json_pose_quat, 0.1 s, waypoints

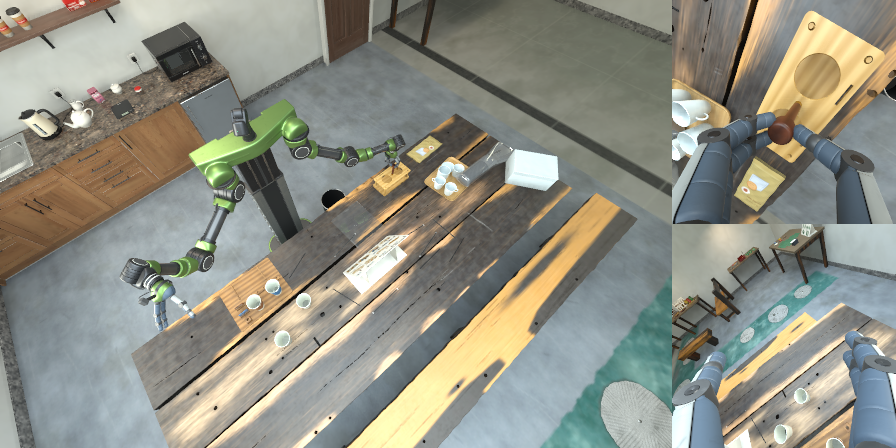R 578 -656 825, 84 -20 -51, -42 -83 -37, 126, tips 0 -75 146, 12 74 147, -12 74 147. L 282 823 207, 26 11 -96, -87 -40 -28, 18, tips 0 17 143, 12 -17 146, -12 -18 146. Base. Camera 1106 -255 1850, -39 25 -89, 63 77 -6
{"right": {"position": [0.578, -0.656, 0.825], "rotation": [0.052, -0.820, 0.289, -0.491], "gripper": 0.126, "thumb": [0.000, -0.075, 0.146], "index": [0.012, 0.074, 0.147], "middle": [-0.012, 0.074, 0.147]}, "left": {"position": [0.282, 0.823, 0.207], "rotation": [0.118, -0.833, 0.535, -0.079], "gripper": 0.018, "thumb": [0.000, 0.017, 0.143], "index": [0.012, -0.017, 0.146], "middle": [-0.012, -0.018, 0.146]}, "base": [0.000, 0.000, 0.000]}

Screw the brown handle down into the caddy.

{"left": {"position": [0.282, 0.824, 0.205], "rotation": [0.085, -0.600, 0.787, -0.115], "gripper": 0.004, "thumb": [0.000, 0.002, 0.137], "index": [0.012, -0.002, 0.140], "middle": [-0.012, -0.003, 0.141]}}
